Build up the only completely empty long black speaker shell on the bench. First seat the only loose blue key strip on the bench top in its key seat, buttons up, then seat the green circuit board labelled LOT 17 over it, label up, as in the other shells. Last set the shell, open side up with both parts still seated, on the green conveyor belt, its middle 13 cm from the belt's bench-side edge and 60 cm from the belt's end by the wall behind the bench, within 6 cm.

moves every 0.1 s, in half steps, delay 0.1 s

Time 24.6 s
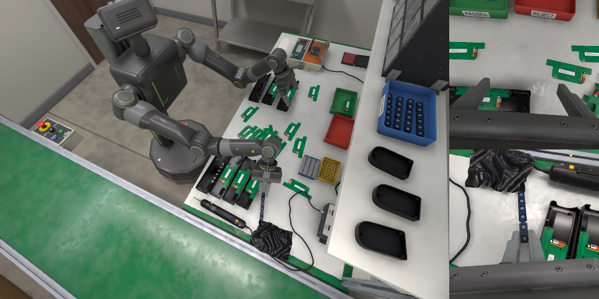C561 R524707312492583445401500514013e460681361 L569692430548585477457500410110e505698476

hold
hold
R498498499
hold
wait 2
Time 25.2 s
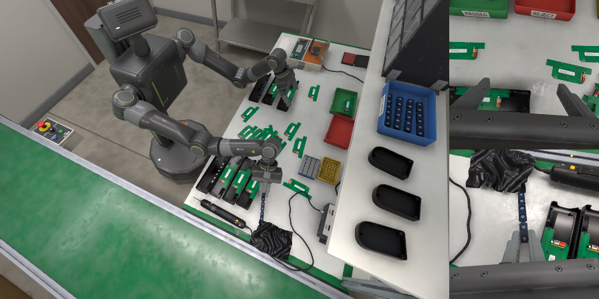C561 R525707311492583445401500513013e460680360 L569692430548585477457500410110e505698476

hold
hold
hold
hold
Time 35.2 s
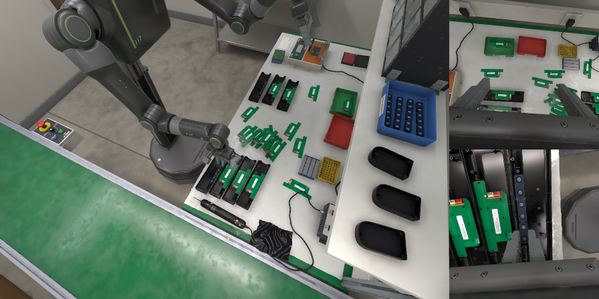C561 R480708349496600493412500548013e413657378 L569613430548585477457500410110e505619476

R497504501
R499504502
R499502502501500498510
hold
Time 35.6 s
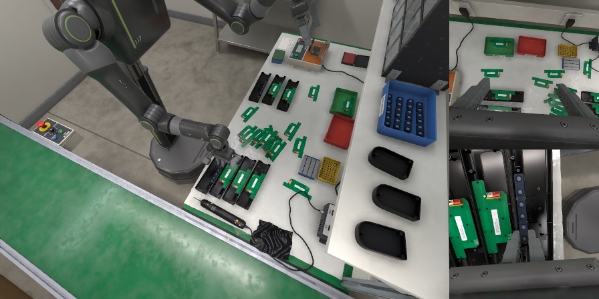C561 R480709349496600493412500548013e413657378 L569613430548585477457500410110e505619476

R497498501500500500500
hold
hold
hold
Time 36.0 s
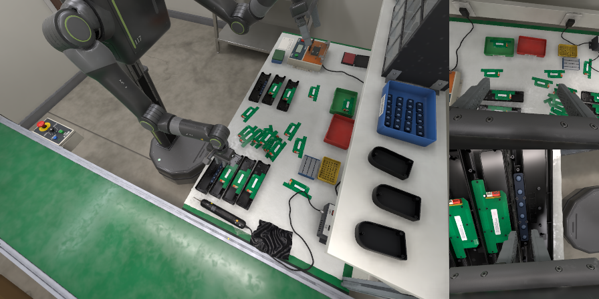C561 R480709349496600494412500548023e413657378 L569613430548585477457500410110e505619476

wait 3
R500500500
hold
hold
R497498501
R497494501
R504470498498496499500
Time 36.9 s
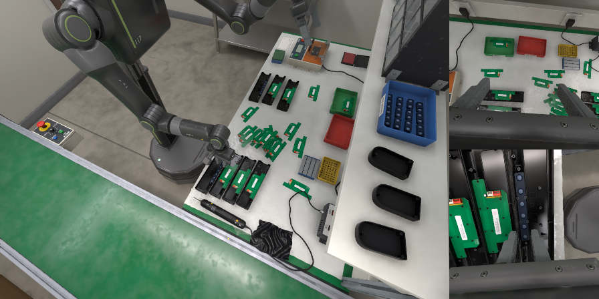C561 R481710349497600494412500548023e413657378 L569613430548585477457500410110e505619476

R515448496496490499513
R534442489491480499500
R551446486489472498500
R559448484488466497500
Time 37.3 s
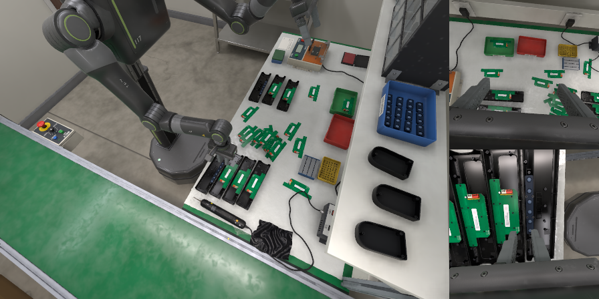C561 R485701348498599490409502541023e417655378 L569613430548585477457500410110e505619476

R560448483488466497500
R558450481486466495500
R557448483486466495500
R557448483486466495500
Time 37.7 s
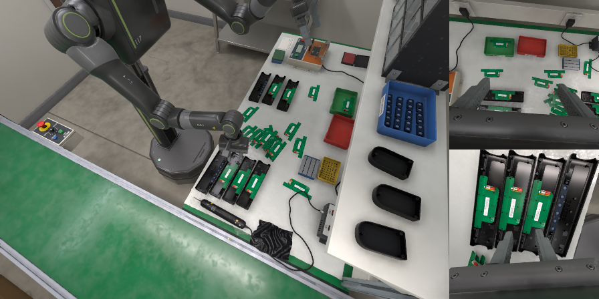C561 R496691344503598482402506520036e427650376 L569613430548585477457500410110e505619476

R558448481488466497500
R558450481488468497500
R558448481486468496500
R557448483486466495500
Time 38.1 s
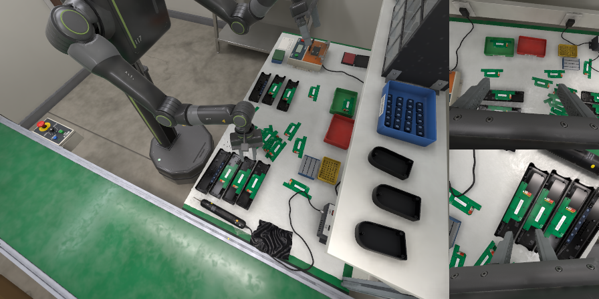C561 R511679340512596474401510490036e435643374 L569613430548585477457500410110e505619476

R559448484486466495500
R558448486488468497500
R558448486488466497500
R559448484487466494500
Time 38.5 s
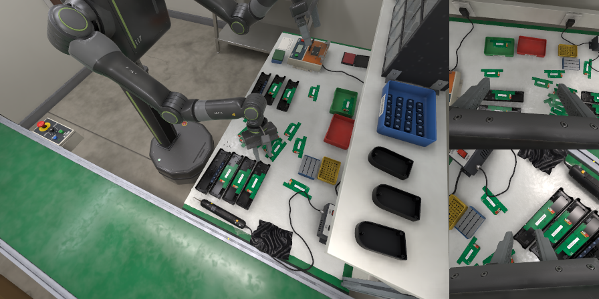C561 R525668336522592468407510464036e443635371 L569613430548585477457500410110e505620476

R559448484487466494500
R556446485486466495500
R556446485486468495500
R558448486488468497500
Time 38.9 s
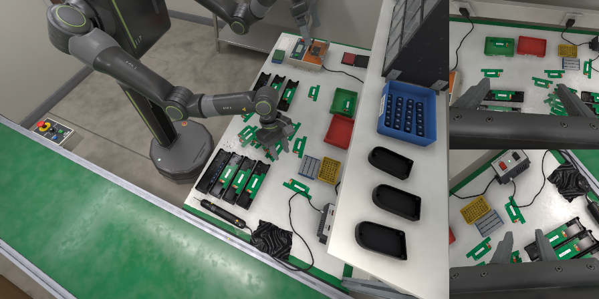C561 R537658333532589467418508443036e450625368 L569613430548585477457500410110e505620476

R558448486488466497500
R554450488488468497500
R548454489489472495500
R534464492492478494500
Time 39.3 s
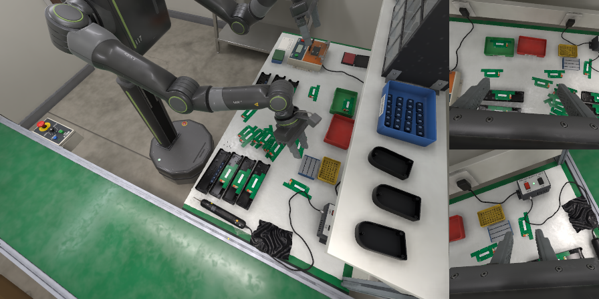C561 R552646329543584468438502422036e457612365 L569613430548585477457500410110e505620476

R518476495495486497500
R504488498
hold
R493498503500500500500
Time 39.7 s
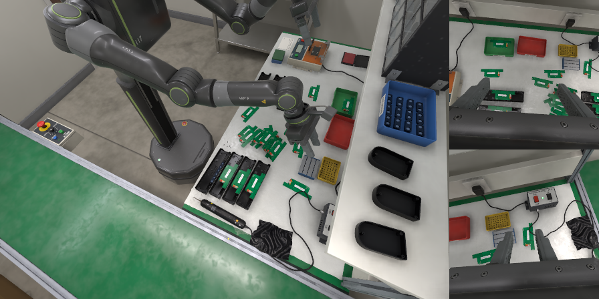C561 R558641327549582470447500415036e460604363 L569613430548585477457500410110e505620476

R493498503
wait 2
R492498502
R491498503
hold
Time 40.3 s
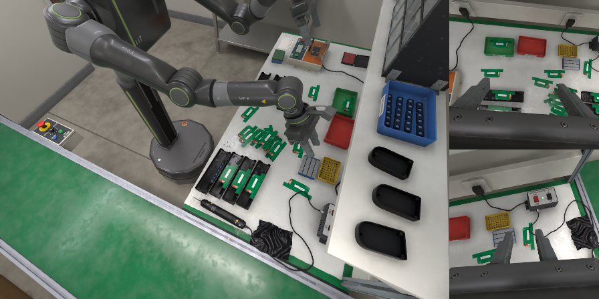C561 R558641328549582470447500415036e460605363 L569613431548585477457500410110e505620476

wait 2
R494500501 L497500501
R494506501e507492500 L497506501e501506496
R494514501e507502500 L497514501e501514496
R494522501e506512499 L497524501e501524496
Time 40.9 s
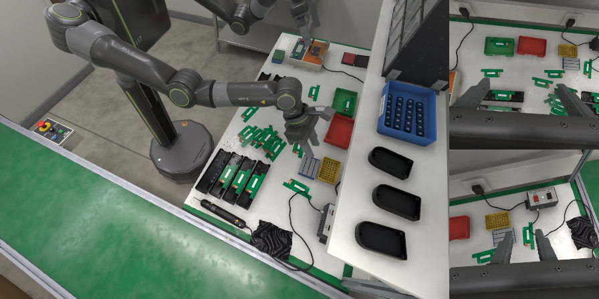C561 R558641328549582470447500415036e460606364 L569613431548585477457500410110e505620476

R494530501e504520501 L497530501e501532496
R494538501e504526501 L497540501e499538497
R494546501e504528501 L496546499e497544498
R493548503e504528501 L497548501e497544498
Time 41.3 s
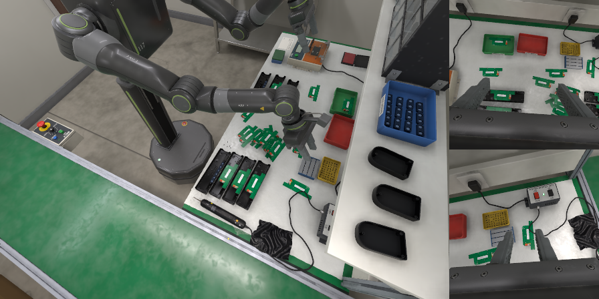C561 R558649328549582470447500415036e460613364 L569621431548585477457500410110e505627476

R493538503e504526501 L497538501e499538497
R494532501e506524499 L497534501e502534497
R494534501e506524499 L497534501e502536497
R493538500e506526499 L497538501e499538497
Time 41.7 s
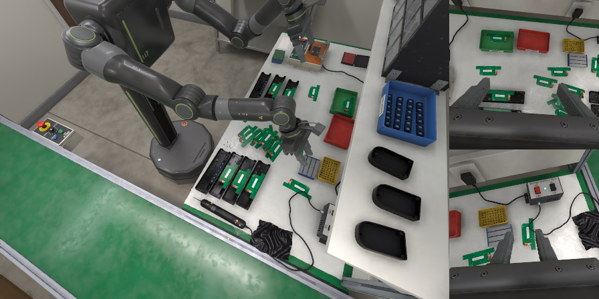C561 R558659328549582470447500415036e460622364 L569631430548585477457500410110e504637476

R494536501e504524501 L497536501e499536497
R494534501e506524502 L496536499e501536496
R494534501e507526500 L497534501e502536497
R494538501e504528501 L497538501e502538497
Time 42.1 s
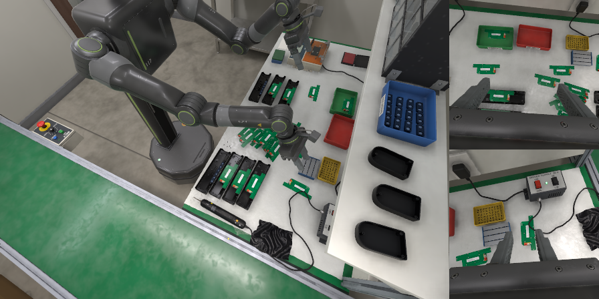C561 R558667328549582470447500415036e460630364 L569640430548585477457500410110e504645476

R494538501e504528501 L497538501e501538498
R494538501e504528501 L497540501e499540497
R494538501e504528501 L497538501e499538497
R494536501e504526501 L497536501e501536496
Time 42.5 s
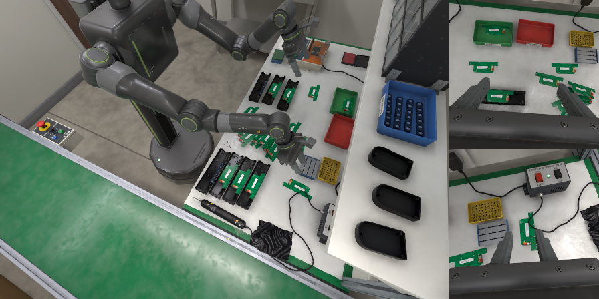C561 R558676328549582470447500415036e460639364 L569648431548585477457500410110e504654476

R494534501e506524502 L497534501e502534497
R494536501e506526502 L497536501e499536497
R494534501e504526501 L497536501e499536497
R494532501e504526501 L497534501e502534497
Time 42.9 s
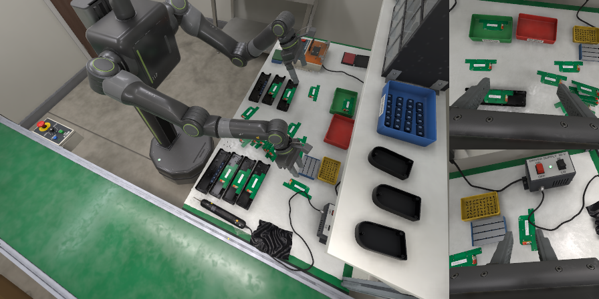C561 R558685328549582470447500415036e460647364 L569657431548585477457500410110e504663476

R496536502e506526502 L497536501e499538497
R496538502e506528502 L497538501e499538497
R493538503e504530501 L497538501e499538497
R494534501e504526501 L497534501e502534497
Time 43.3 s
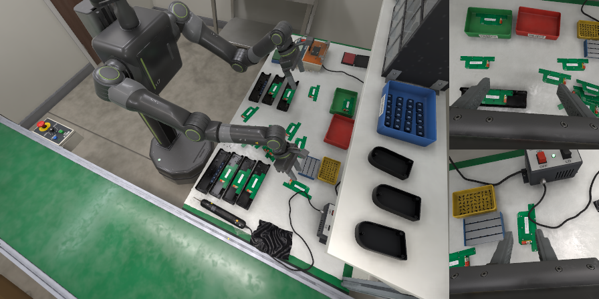C561 R558693328549582470447500415036e460656364 L569666431548585477457500410110e504671476

R494534501e504526501 L497534501e502536497
R494534501e504528501 L497536501e502536497
R494534501e504528501 L497536501e502536497
R494530501e506526499 L497530501e503532495
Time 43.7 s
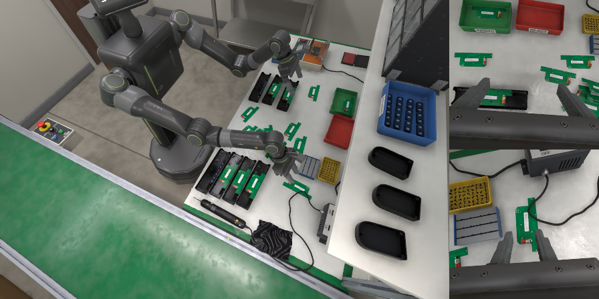C561 R558701328549582470447500415036e460664364 L569674431548585477457500410110e504680476

R496520502e506520499 L497520501e505526496
R496510502e506508499 L497510501e505514496
R494502501
hold
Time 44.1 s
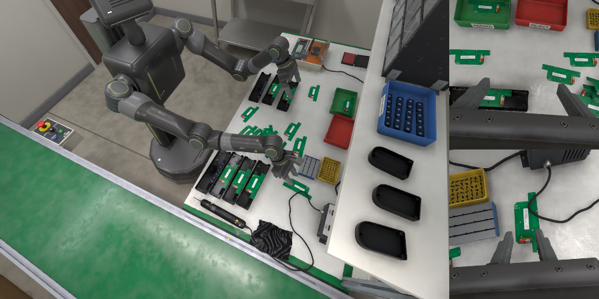C561 R558707328549582470447500415036e460671364 L569679431548585477457500410110e505685476

R494500501 L497500501
hold
hold
R494512501
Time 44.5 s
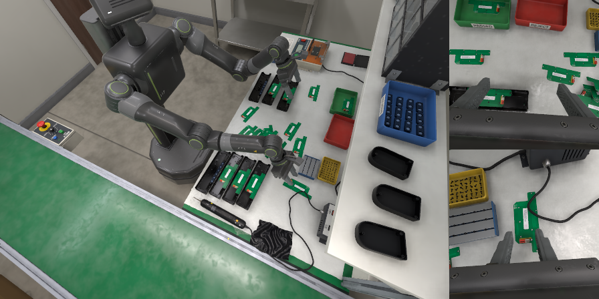C561 R557707328549582470447500415036e460671363 L569679431548585477457500410110e505686476

R494524501
R494526501
R496520499
R494514501
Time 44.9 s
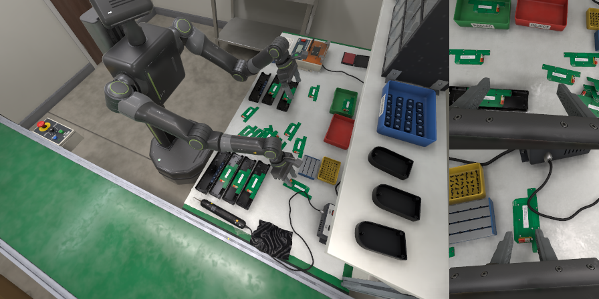C561 R557711328549582470447500415036e460672364 L569679431548585477457500410110e505686476

R494508501
hold
hold
R494498501500500500464
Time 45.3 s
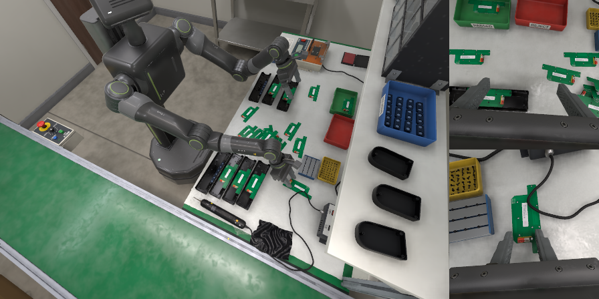C561 R557713328549582470447500415035e459673364 L569679431548585477457500410110e505686476

hold
hold
hold
hold
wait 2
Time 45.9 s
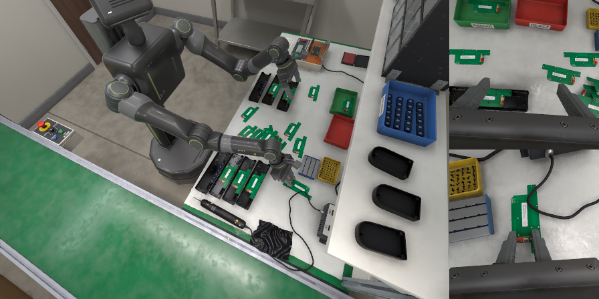C561 R557713328549582470447500415024e459673364 L569679431548585477457500410110e505686476

hold
R488494507
R479488513
R465482520
R453474526
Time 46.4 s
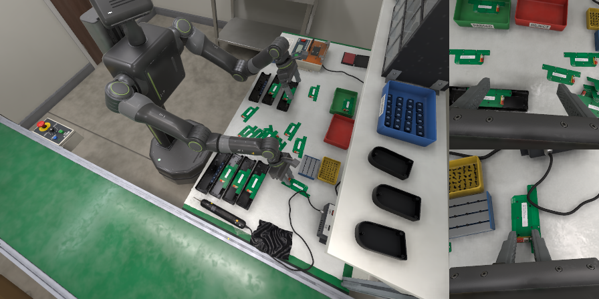C561 R555712329549582470447500415024e458676364 L569679431548585477457500410110e505686476

R447472532
R450472531
R463478523
R477486513
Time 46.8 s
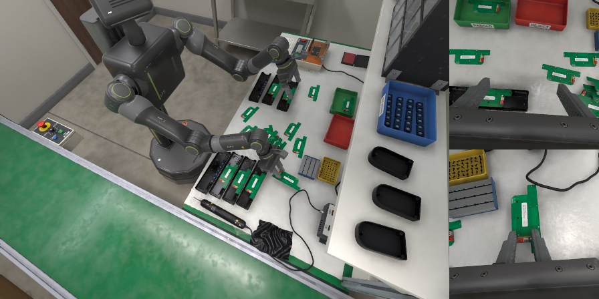C561 R545707335549582470447500415024e452689367 L569679431548585477457500410110e505686476

R488494507
R495498504
hold
hold
hold
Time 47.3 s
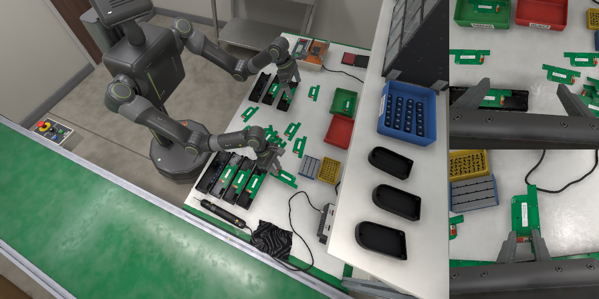C561 R543705337549582470447500415024e450691368 L569679431548585477457500410110e505686476

hold
R500498500
R503498499
hold
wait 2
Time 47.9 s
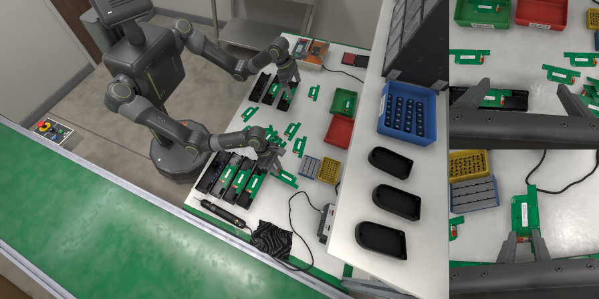C561 R543705337549582470447500415024e451690367 L569679431548585477457500410110e505686476

R497496501 L497496501
R497488501e504484498 L497488501e499488497
R498474499e504470498 L498474499e499474497
R497460501e504458498 L497460501e499462497
R497452501e504452498 L497452501e502454497
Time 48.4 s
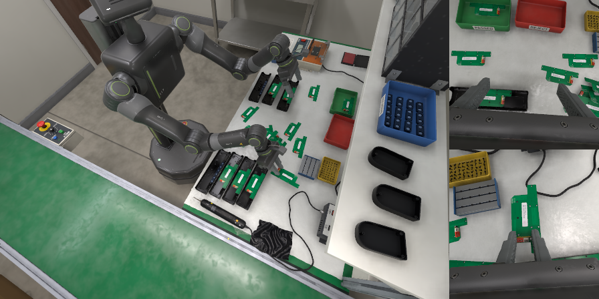C561 R543703337549582470447500415024e451688367 L569677430548585477457500410110e505683476

R497446501e507448497 L497446501e504450498
R497448501e507450497 L497450501e504452498
R497458501e504454498 L499458502e501458498
R497462501e503456499 L499462502e498460499
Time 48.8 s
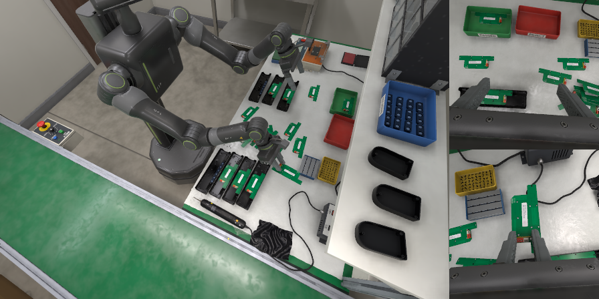C561 R543691337549582470447500415024e451678367 L569665430548585477457500410110e506673476

R497458501e503452499 L497458501e499458497
R497452501e504450498 L497452501e499454497
R497452501e504450498 L497452501e499454497
R497456501e504452498 L497456501e499456497
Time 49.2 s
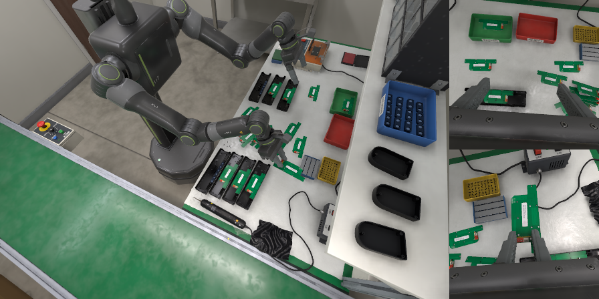C561 R543683337549582470447500415024e451669367 L569657431548585477457500410110e506663476

R497458501e503452499 L497460501e499458497
R497458501e503452499 L497460501e499458497
R497462501e503454499 L497462501e497462498
R497474501e502464501 L497474501e497470498
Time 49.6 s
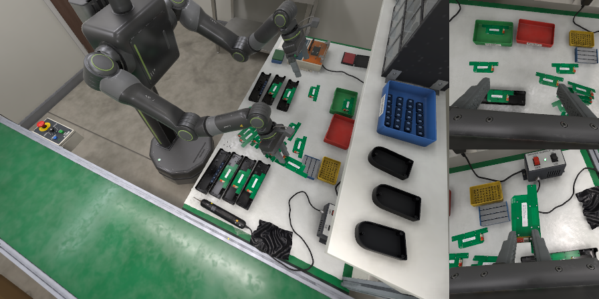C561 R543672337549582470447500415024e451659367 L569646431548585477457500410110e506654476

L497488501
hold
hold
hold
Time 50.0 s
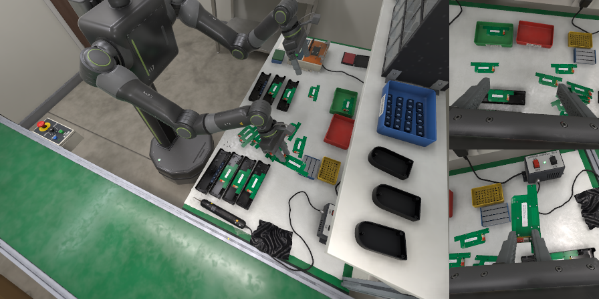C561 R543671337549582470447500415024e451656367 L569645431547585477457500410110e505651476

hold
R487498501500494500500
R478504500500488500500
R465514498500480500500
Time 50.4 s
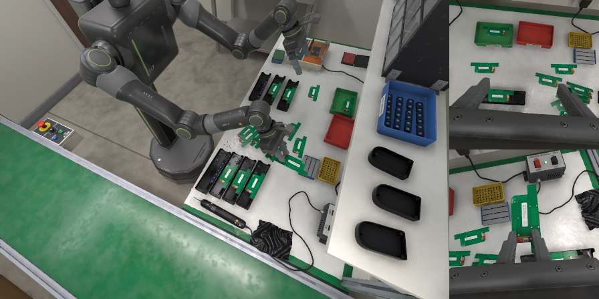C561 R542671337550582471450500414024e450656367 L569644431548585477457500410110e505651476

R451520498500470500500
R443524498500464500500
R441524499500464500500
R440524500500462500500
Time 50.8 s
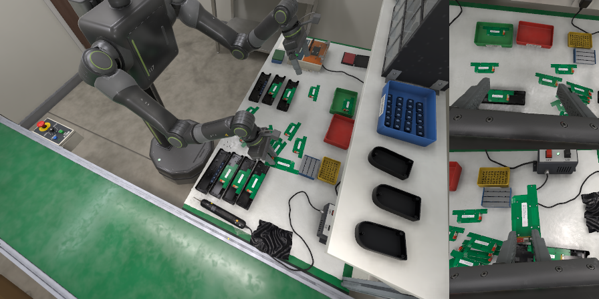C561 R532676336555582483471500404024e441665363 L569644431548585477457500410110e505651476

R440524500500462500500
R440524500502462501500
R438526499502462501500
R438526499500464500500
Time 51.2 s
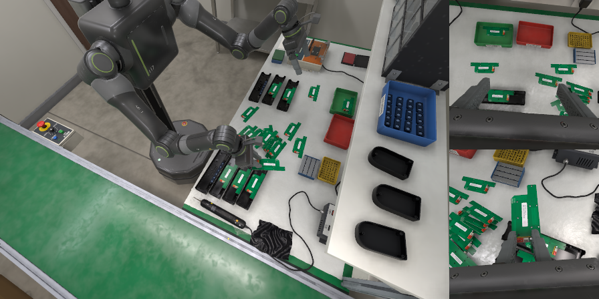C561 R519681336557582500499500400024e428672356 L569644431548585477457500410110e505651476

R438524499500464500500
R440524500500462500500
R440524500500462500500
R437524501502462501500
